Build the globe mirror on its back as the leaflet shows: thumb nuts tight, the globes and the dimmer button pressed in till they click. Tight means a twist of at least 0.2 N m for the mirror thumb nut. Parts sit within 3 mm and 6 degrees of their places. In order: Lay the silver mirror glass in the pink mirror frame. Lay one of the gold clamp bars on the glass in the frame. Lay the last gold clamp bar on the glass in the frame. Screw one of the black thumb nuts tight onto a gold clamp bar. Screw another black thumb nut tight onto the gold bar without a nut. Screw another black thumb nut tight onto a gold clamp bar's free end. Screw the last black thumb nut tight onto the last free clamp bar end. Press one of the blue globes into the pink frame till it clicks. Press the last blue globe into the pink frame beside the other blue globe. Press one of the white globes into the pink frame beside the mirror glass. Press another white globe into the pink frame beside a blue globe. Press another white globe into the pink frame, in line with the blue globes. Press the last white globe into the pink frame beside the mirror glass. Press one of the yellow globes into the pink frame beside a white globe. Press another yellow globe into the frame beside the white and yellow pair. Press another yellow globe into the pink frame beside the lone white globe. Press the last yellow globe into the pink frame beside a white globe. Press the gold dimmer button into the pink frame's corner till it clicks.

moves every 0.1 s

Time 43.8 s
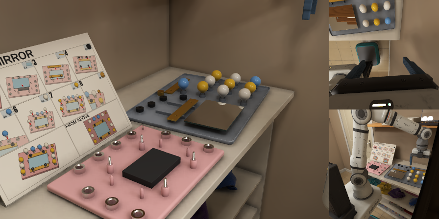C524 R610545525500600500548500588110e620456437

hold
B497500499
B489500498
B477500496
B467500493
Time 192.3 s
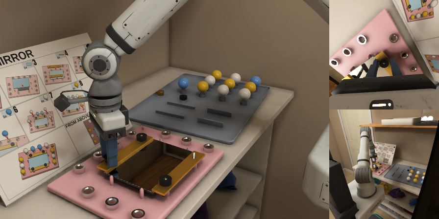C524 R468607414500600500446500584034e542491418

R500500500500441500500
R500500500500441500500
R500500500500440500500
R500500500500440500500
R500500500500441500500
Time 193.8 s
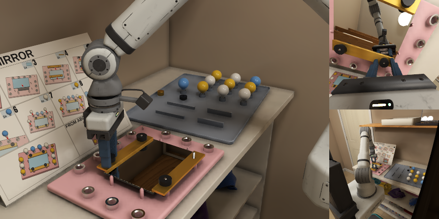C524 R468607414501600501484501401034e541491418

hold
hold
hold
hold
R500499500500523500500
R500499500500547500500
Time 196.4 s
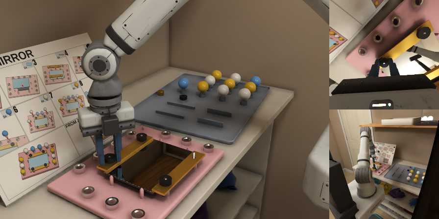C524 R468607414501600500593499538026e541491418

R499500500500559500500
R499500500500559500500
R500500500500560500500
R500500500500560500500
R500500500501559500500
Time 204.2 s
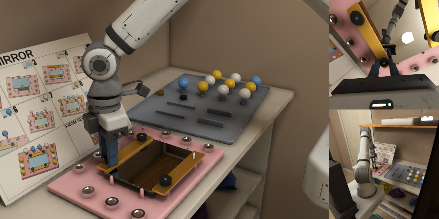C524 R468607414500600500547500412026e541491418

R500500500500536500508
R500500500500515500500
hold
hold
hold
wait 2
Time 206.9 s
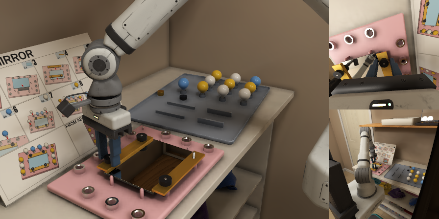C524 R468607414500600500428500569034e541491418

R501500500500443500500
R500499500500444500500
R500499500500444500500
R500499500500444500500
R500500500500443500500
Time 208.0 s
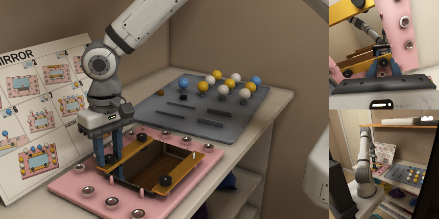C524 R468607414501600500427501432034e541491418

hold
hold
R500499499
hold
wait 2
R500499499500522500500
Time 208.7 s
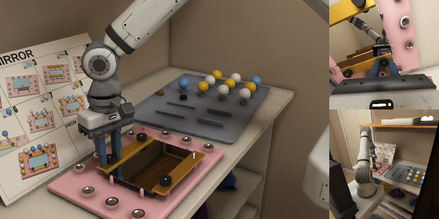C524 R468607414501600501426501432025e541491418

R500499499500544500500
R500499499500555500500
R500499499500556500500
R500499499500556500500
R500499499500556500500
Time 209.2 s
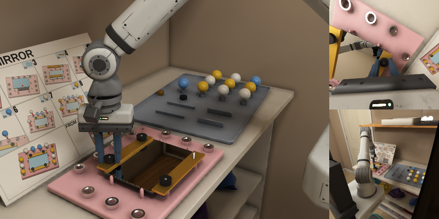C524 R468607414501600500400501503025e541491418

R499500499500557500500
R499500499500557500500
R499500499500556500500
R499500499500556500500
R499500499500556500500
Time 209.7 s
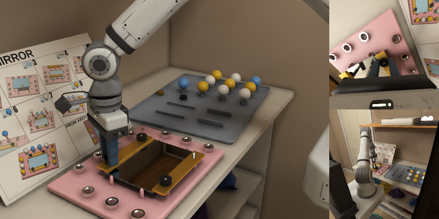C524 R468607414501600500455500589025e541491418

R499500499501557501500
R499500500501557501500
R499500500500556500500
R499500500500556500500
R499500500500554500500
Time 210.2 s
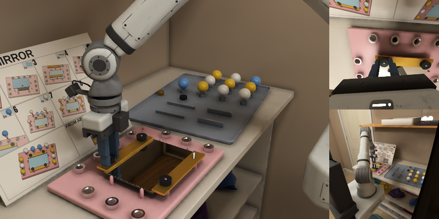C524 R468607414501600500549499587025e541491418

R499500500500544500500
R499500500500533500500
R499500500500526500500
R499500500500525500500
R499500500500525500500
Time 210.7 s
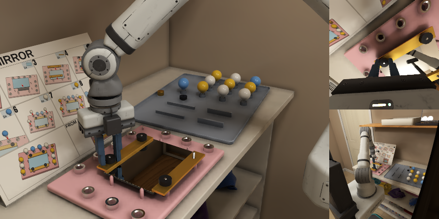C524 R468607414501600500589499545025e541491418

R499500500501525500500
R499500500501525500500
R499500500500524500500
R499500500500519500500
R500500500500498500500
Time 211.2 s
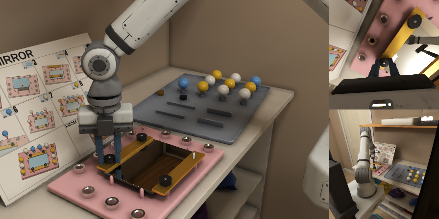C524 R468607414501600500600499508026e541491418

hold
hold
hold
hold
R500500500500503500500
R500500500500505500500
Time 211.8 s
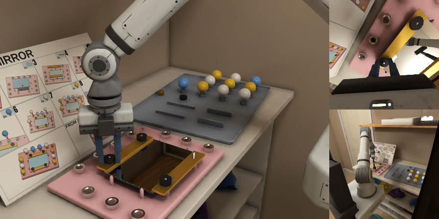C524 R468607414501600501599499515025e541491418

R500500500500505500500
hold
hold
R500500500500502500515
R500500500500502500513
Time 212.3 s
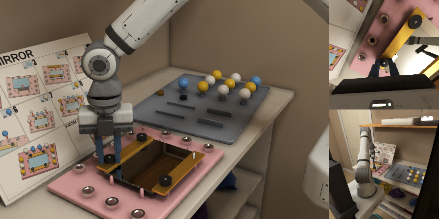C524 R468607414501600500599499511026e541491418

hold
hold
R500498500500500500500
R500491500500498500500
R501483501500496500500
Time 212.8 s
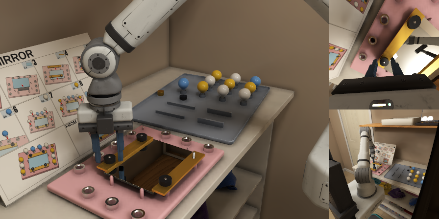C524 R468605414501600500599499512038e542491418

R503481507500494500500
R507484516500492500500
R512491530500488500500
R517496540500485500500
R519499546500482500500
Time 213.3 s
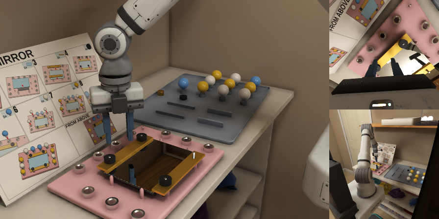C524 R473599427501600500595499531038e547485423

R520499547500480500500
R520500547500480500500
R519500545500480500500
R518500543500480500500
R517500542501480500500
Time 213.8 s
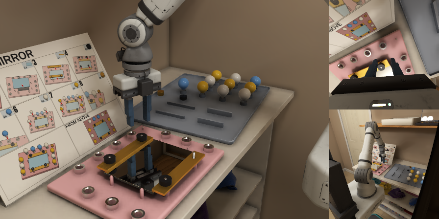C524 R483599450500600500578500562038e552481435

R517499541501480500500
R517499540501480499500
R517500539500479499500
R516500540500479500500
R516500540500480500500
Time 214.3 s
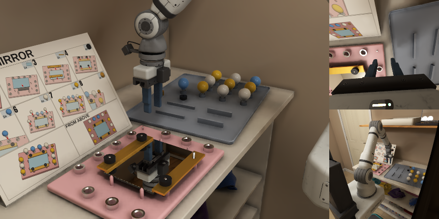C524 R491599471500600500551500586038e556479445

R517499540501480500500
R517500540501480500500
R517499540500480500500
R517500541500480500500
R517500542500480500500
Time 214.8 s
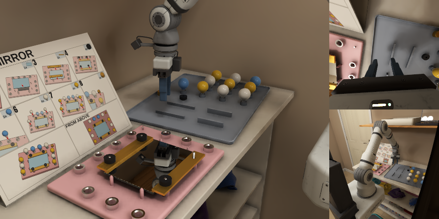C524 R498599490500600500521500598038e561480455

R518500544501480500500
R519499546501480500500
R520499549500480500500
R521500550500480500500
R520503549500481500500
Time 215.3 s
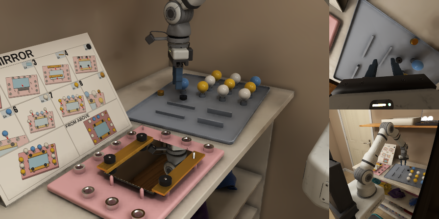C524 R508599514500600499486501599038e565483467

R519506545501483500500
R515515535501489500500
R510523523501494500500
R504524511
R501520504
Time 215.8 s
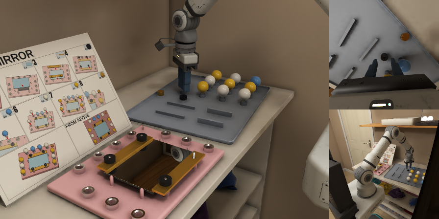C524 R514608529500600500468500595038e566490478

R500511501
R500504500500500500500
hold
hold
R500506499
R499513499
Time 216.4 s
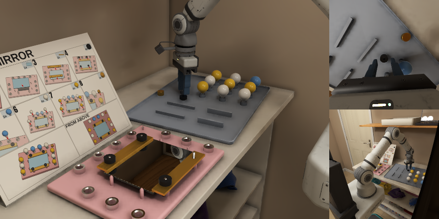C524 R514611530500600500468500595038e565492479

R500516499
R500513500
R501508500
R500503500
hold
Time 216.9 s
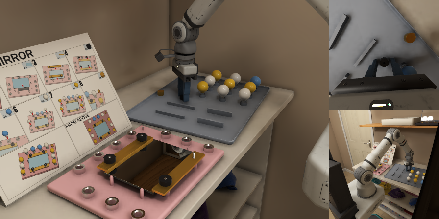C524 R514617529500600500468500595038e563495480

R500499500500499500462
hold
R500500500
hold
hold
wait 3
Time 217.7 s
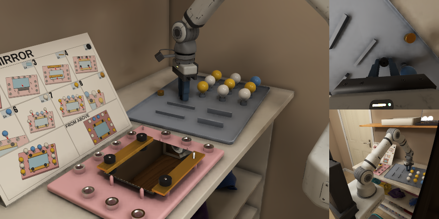C524 R514616529500600500467500595026e563495480

R500491500500499500500
R500480499500496500500
R500466498500492500500
R500460495500488499500
R500464484500484500500
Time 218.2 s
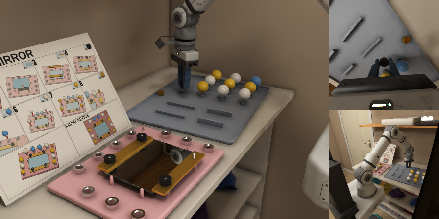C524 R514603528500600500455500590026e566489476

R500474471500482500500
R501486458500481500500
R500494451500480499500
R500499449499479500500
R500500450499479500500
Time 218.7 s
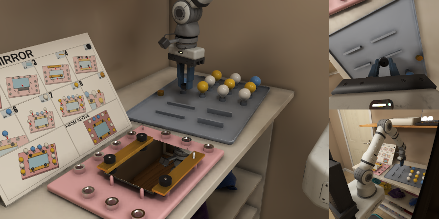C524 R514598508500600500430500571026e569478464

R501500452499480500500
R500500452500480500500
R500500453500480500500
R500500453500480500500
R500500454499480500500
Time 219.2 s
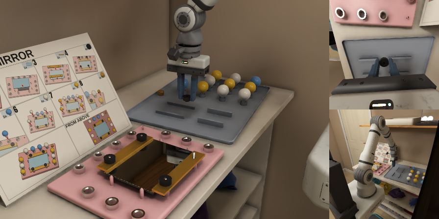C524 R515598484500600501409500542026e570472451

R500500454499479500500
R500499453499479500500
R501499452500480500500
R501500451500480500500
R500500450499480500500
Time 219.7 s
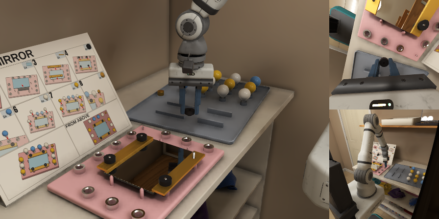C524 R515598457500600501400500503026e571468439

R500500448499480499500
R500499446499480500500
R500500444499480500500
R500500444499481500500
R500501449500485500500
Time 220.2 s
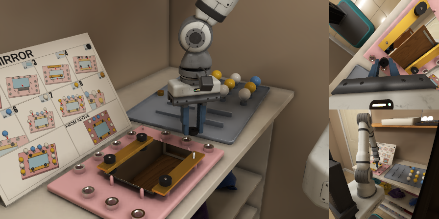C524 R515598429501600500405501469026e572466427

R500502458500489500500
R500507473499493500500
R500511487
R500509496
R500503499
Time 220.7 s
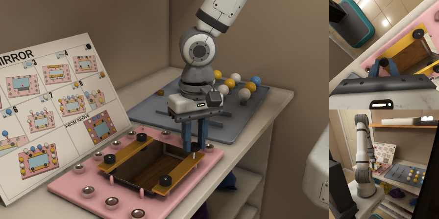C524 R515601419501600500408501461026e569467421

hold
hold
hold
R500502500
R500504500
R500505501
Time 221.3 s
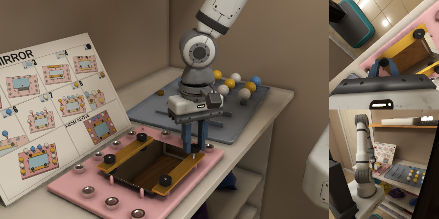C524 R515603419501600500408501461026e568467421

R500505501
R500505500
R500506500
R500506500
R500505500
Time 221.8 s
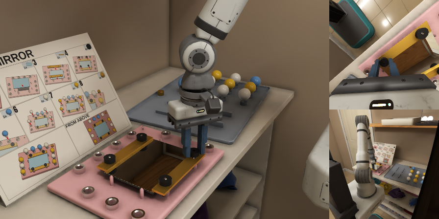C524 R515605419501600500408501461026e566469421

hold
R500500500
hold
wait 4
R500500500500522500500
R500500500501544500500
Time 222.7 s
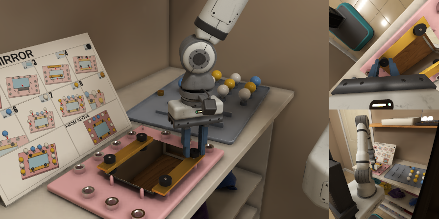C524 R515605419501600500404501470026e566469421

R500500500501556500500
R500500500501557500500
R500500500500558500500
R500500500500558500500
R499500500500558500500
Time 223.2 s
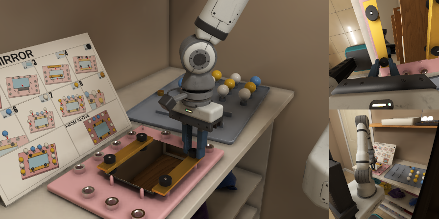C524 R515606419501600500424500565026e566469421

R499500500500558500500
R499500500500558500500
R499500500501557500500
R499500500501557500500
R499500500500558500500
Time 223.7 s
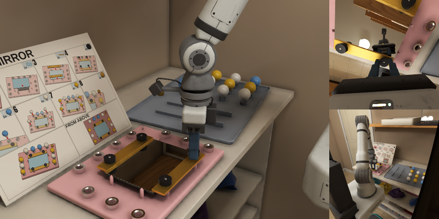C524 R515606419501600500524500597026e566469421

R499500500500558501500
R499500500501558500500
R499500500501558500500
R499500500500558500500
R500500500500557500500
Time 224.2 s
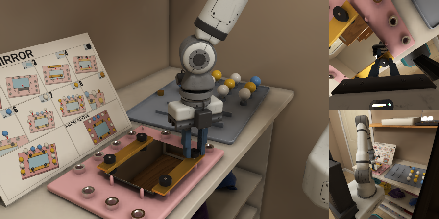C524 R515606419501600500595499530026e566469421

R500500500501557500500
R500500500501558500500
R500500500501558500500
R500500500500558500500
R500500500500558500500
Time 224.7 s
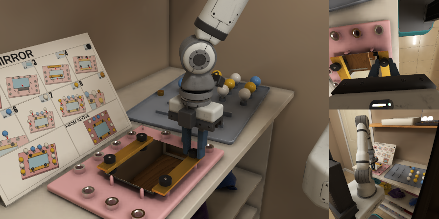C524 R515606419501600500576499435026e566469421

R500500500500558500500
R500500500500554500514
R500500500500535500508
R500500500500514500500
hold
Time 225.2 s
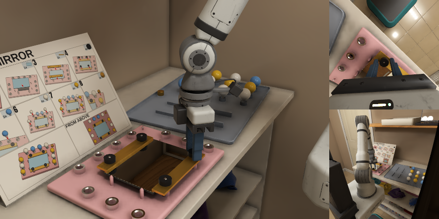C524 R515606419501600500524500403034e566469421

hold
R500500500500500500500
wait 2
R500500500500477500500
R500500500500454500500
R500500500500442500500
R500499500500441500500
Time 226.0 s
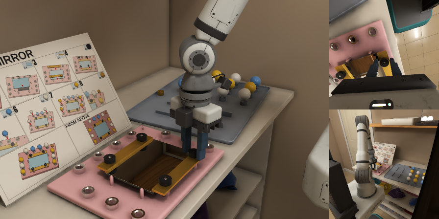C524 R515606419501600500576499435034e566469421

R500499500500440500500
R500500500500441500500
R500500500500441500500
R500500500500441500500
R500500500499441500500
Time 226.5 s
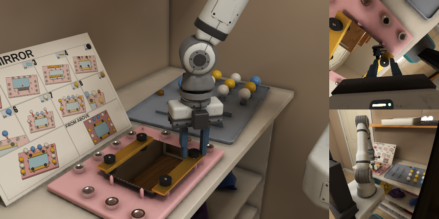C524 R515606419500600501595499533034e566469421

R501500500499441500500
R500500500500441500500
R500499500500441500500
R500500500500441500500
R500500500500441500500
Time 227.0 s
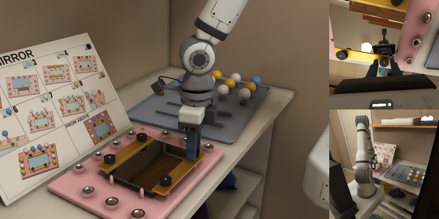C524 R515606419500600500530500595034e566469421

R500500500500440500500
R500500500500440500500
R500500500500441500500
R501500500500441500500
R501499500500441500500
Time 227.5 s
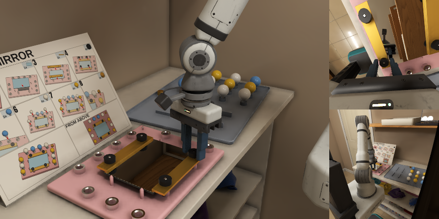C524 R515606419501600500425500566034e566469421

R500499500500441500500
R500500500500441500500
R500500500500441500500
R500500500500441500500
R500500500500441500500
